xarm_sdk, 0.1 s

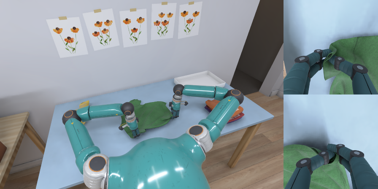R 431 -285 53, 3 8 -100, -99 16 -2, 0, tips 0 1 140, 12 0 143, -12 8 147. L 367 18 62, 2 -10 -100, 99 15 1, 0, tips 0 3 140, 12 -6 144, -12 -7 145. Base. Camera -246 116 843, 77 -20 -60, -30 -95 -6
right.set_servo_cartesian([431.4, -285.1, 53.3, -178.9, 4.8, -99.2])
right.set_gripper_position(0)
right.move_thumb(0.0, 0.9, 140.0)
right.move_index(11.5, 0.2, 142.6)
right.move_middle(-11.5, 8.2, 146.6)
left.set_servo_cartesian([366.7, 18.1, 61.6, 179.5, 5.7, 98.4])
left.set_gripper_position(0)
left.move_thumb(0.0, 2.6, 140.2)
left.move_index(11.5, -5.9, 144.1)
left.move_middle(-11.5, -7.4, 144.7)
base.move(0.0, 0.0, 0.0)

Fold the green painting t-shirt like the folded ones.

right.set_servo_cartesian([412.9, -285.2, 38.3, -179.1, 1.7, -96.8])
right.move_thumb(0.0, 20.6, 126.6)
right.move_index(11.5, -15.1, 133.7)
right.move_middle(-11.5, -17.1, 132.2)
left.set_servo_cartesian([346.3, 17.9, 41.6, 180.0, 2.1, 96.0])
left.move_thumb(0.0, -17.0, 127.4)
left.move_index(11.5, 12.9, 133.8)
left.move_middle(-11.5, 12.6, 133.3)
base.move(0.1, 0.2, 0.0)
